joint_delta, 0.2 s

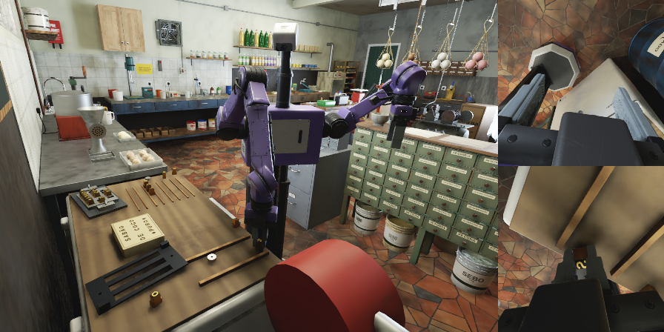R joints 138 -11 2 104 23 -40 31, 495 -187 44, 0 0 -100, -37 -93 0, 17. L joints 170 56 36 112 -10 -118 138, 400 290 338, 1 0 -100, 87 -50 1, 94. Torso joints 754. Base. Camera 1166 -363 562, -92 18 -36, 18 98 3

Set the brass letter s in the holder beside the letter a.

R571510502526504447511483 L502501499502500499501500 B500500500
